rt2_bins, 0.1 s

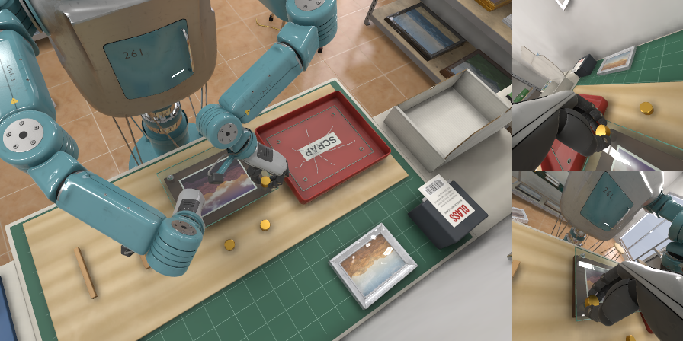R 529 -93 74, 0 0 -100, -80 60 0, 16, tips 15 30 125, 24 60 126, 6 62 125. L 528 98 73, 0 0 -100, -54 -84 0, 16, tips 15 -30 124, 24 -59 126, 6 -62 125. Base. Camera 770 -123 768, -36 28 -89, 51 86 6

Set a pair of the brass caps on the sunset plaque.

0 128 128 126 128 128 128 251 128 128 128 128 128 128 128 128 128 128 128 126 128 128 128 252 128 128 128 128 128 128 128 128 128 128 128 128
